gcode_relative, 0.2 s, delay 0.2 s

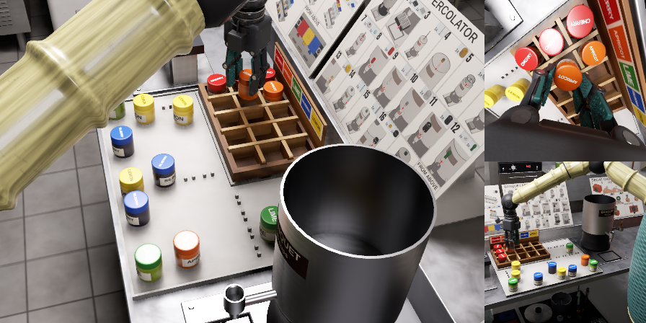R 860 125 110, 0 0 -100, 36 -93 0, 43. Camera 232 -666 842, 45 56 -69, 80 -60 2

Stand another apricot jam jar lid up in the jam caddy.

G91 G1 X-0.6 Y-0.5 Z-0.8 A0.0 B0.0 C0.0 S33.8
